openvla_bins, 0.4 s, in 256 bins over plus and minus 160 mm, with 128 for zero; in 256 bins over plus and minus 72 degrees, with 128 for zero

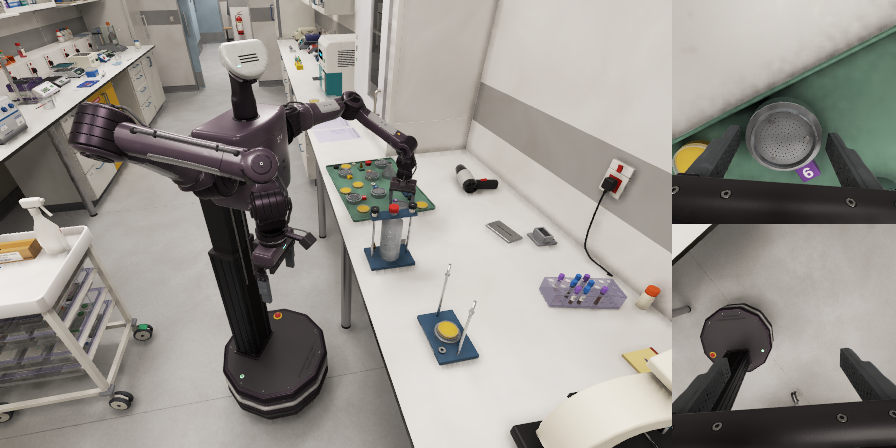R -134 130 815, 1 81 59, -32 56 -76, 110. L 299 -95 1592, 1 81 59, -95 -17 25, 85. Base. Camera 901, -1 -81 -59

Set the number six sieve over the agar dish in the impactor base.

128 128 128 128 128 128 255 128 134 133 128 128 128 160 128 128 128
